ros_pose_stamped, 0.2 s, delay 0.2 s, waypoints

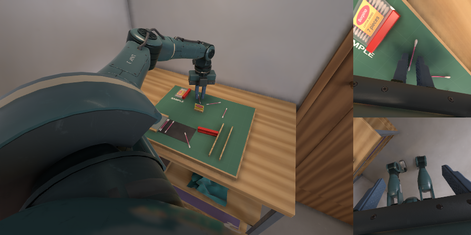R 338 -98 261, 0 0 -100, 0 -100 0, 110. L 507 557 40, 0 0 -100, 87 -50 0, 17. Base. Head 58 43. Camera 73 70 500, 39 62 -68, 85 -53 0
right_pose: {position: {x: 0.3382, y: -0.0983, z: 0.2609}, orientation: {x: -1.000, y: 0.000, z: 0.000, w: 0.000}}
right_gripper: {position: 0.1100}
left_pose: {position: {x: 0.5072, y: 0.5568, z: 0.0398}, orientation: {x: 0.866, y: 0.500, z: -0.001, w: 0.000}}
left_gripper: {position: 0.0168}
base: {forward: 0.0000, left: 0.0000, turn_left: 0.000}
head: {pan: 1.010, tilt: 0.752}

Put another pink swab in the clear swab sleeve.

right_pose: {position: {x: 0.3382, y: -0.0984, z: 0.2609}, orientation: {x: -1.000, y: 0.000, z: 0.000, w: 0.000}}
left_pose: {position: {x: 0.5068, y: 0.5569, z: 0.0303}, orientation: {x: 0.866, y: 0.499, z: -0.004, w: 0.002}}
base: {forward: 0.0001, left: -0.0002, turn_left: 0.000}
